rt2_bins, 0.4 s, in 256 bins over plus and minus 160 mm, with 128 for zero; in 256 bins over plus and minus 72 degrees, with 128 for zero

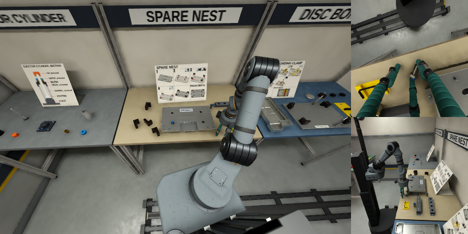R 370 -296 17, 0 0 -100, -21 98 0, 54. Base. Head -17 52. Camera 12 147 786, 59 -18 -78, -29 -96 0

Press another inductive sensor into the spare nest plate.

0 128 128 128 128 128 128 170 128 128 128 128 128
